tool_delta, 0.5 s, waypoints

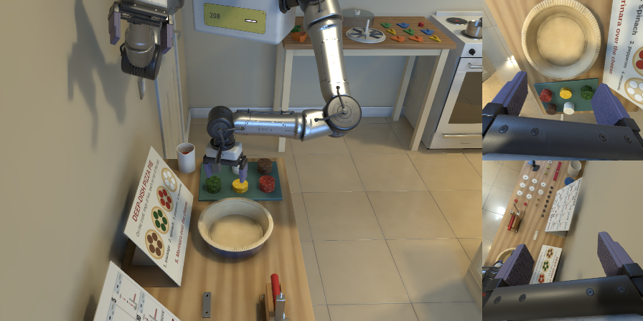R -198 317 828, 5 70 -71, -85 -34 -40, 94. L -35 774 973, 8 100 -2, -94 9 33, 94. Base. Camera 1044, 1 60 80, 100 -1 0

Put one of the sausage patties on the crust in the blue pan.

R500500500 L320525576501502486500 B500500500
